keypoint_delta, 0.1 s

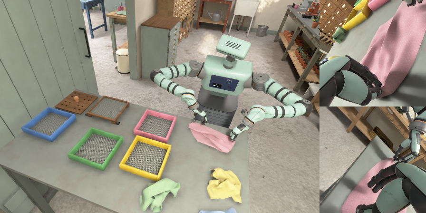R 291 819 869, 1 100 0, 91 -1 -42, 35, tips 13 15 104, 18 63 105, 3 62 105. L 476 828 739, 0 100 1, 87 0 49, 0, tips 13 -37 102, 18 -47 105, 3 -45 104. Base. Camera 858, 3 63 77, 100 -4 0

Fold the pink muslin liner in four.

R501504502503499496495499500t500500500i500501499 L500500500t501493497i500507497m500500500 B500500500
